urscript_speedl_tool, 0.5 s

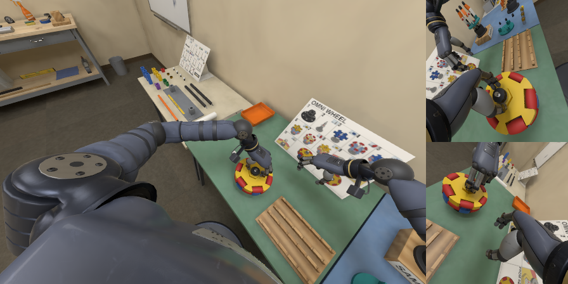R 389 541 229, 0 100 0, -57 0 82, 62, tips 15 8 124, 24 85 125, 6 85 125, -10 40 66, -21 40 60. L 185 570 259, -1 100 -1, -88 0 47, 44, tips 16 -17 125, 23 -76 125, 6 -76 125, -10 -42 59, -22 -40 54. Base. Camera 1520, 0 81 58, 100 0 0

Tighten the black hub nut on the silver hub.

speedl(in_tool([0.000, 0.000, 0.000, 0.00, 0.00, 0.00]), a=5) # right
rq_move(90) # right
set_thumb([0.000, 0.000, 0.000]) # right
set_index([0.000, 0.000, 0.000]) # right
set_middle([0.000, 0.000, 0.000]) # right
set_ring([0.000, 0.000, 0.000]) # right
set_little([0.000, 0.000, 0.000]) # right
speedl(in_tool([0.000, 0.002, 0.001, 0.01, 0.01, -1.93]), a=5) # left
rq_move(139) # left
set_thumb([0.000, 0.000, 0.000]) # left
set_index([0.002, 0.001, 0.000]) # left
set_middle([0.000, 0.000, 0.000]) # left
set_ring([0.000, 0.001, 0.006]) # left
set_little([0.001, 0.001, 0.004]) # left
set_base([0.000, 0.000, 0.000])
